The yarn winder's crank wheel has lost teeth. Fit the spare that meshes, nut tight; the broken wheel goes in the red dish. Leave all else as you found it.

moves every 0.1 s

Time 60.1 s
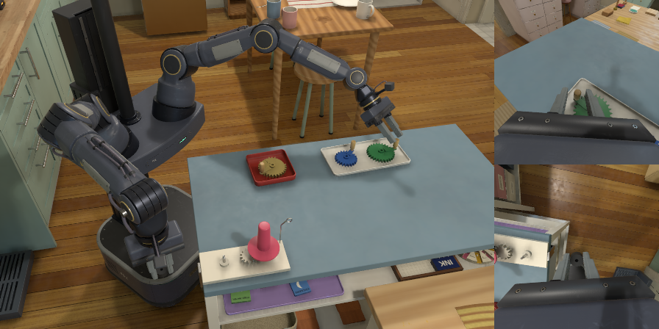C543 R449708387500600500409500459025e397649445 L618719516557561445431499428033e517660576

L509510493
L506505497
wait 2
L502502500500500500466
hold
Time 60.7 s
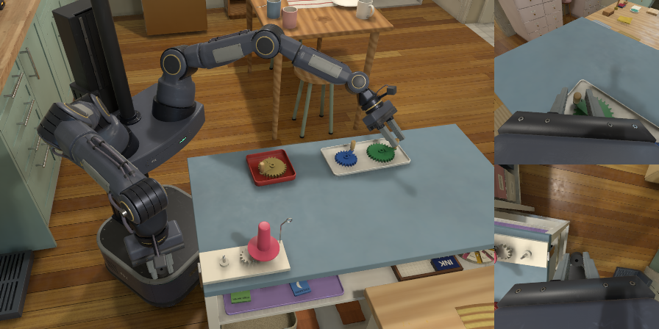C543 R449708387500600500409500459025e397649445 L619722514557561445431500428033e518664574

hold
hold
hold
hold
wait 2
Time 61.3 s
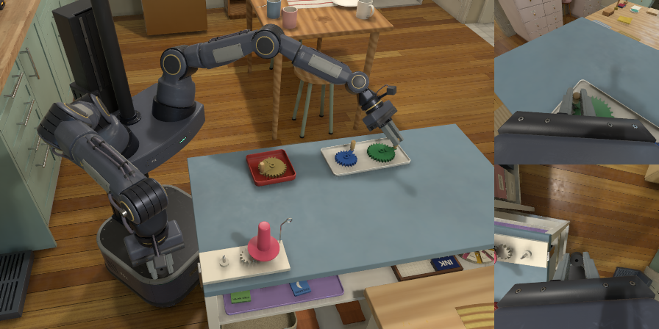C543 R449708387500600500409500459025e397649445 L619722514557561445431500428013e518664574

L502488500
L501474499
L492466492500501500500
L480471485500502500500
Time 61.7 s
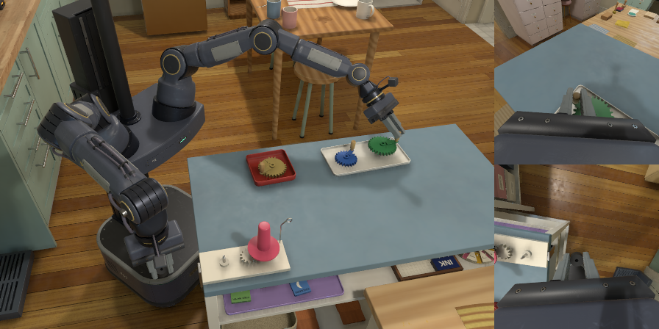C543 R449708387500600500409500459025e397649445 L618712513557561445431500428013e516658573

L468475477500503500500
L461482472500505501500
L457487468500506501500
L455490468500506500500
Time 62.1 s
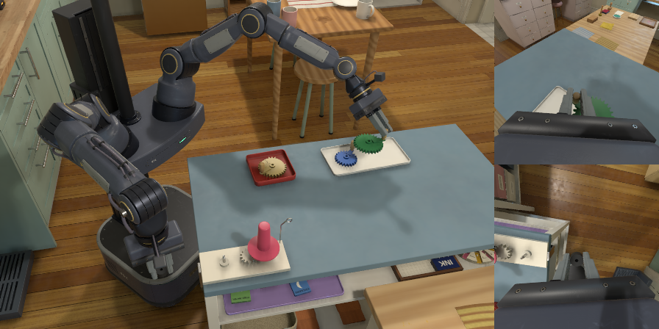C543 R449708387500600500409500459025e397649445 L601703502554561441426500433013e507643572

L455492468500505500500
L455493468500505501500
L456494468500505501500
L456495468500505501500
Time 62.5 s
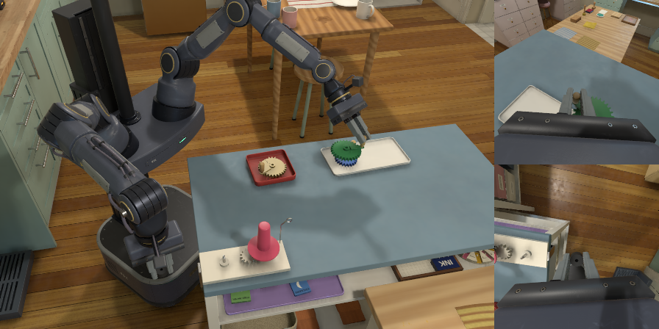C543 R449708387500600500409500459025e397649445 L581699489549561437421500438013e497634569

L455496467500506500500
L456497468500506500500
L455498467500505500500
L456499467500505501500
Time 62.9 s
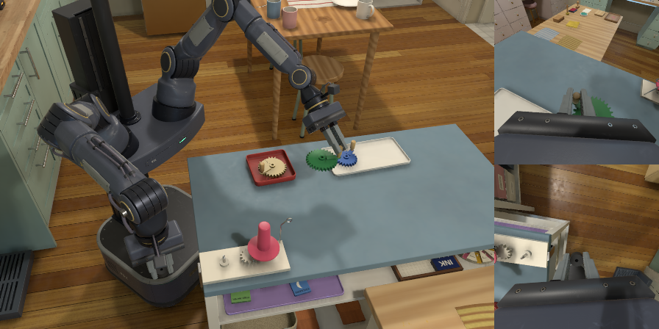C543 R449708387500600500409500459025e398649445 L561697475544560434417500445013e488628564

L456499466500505501500
L456500466500506501500
L455501466500506500500
L455502465500505500500
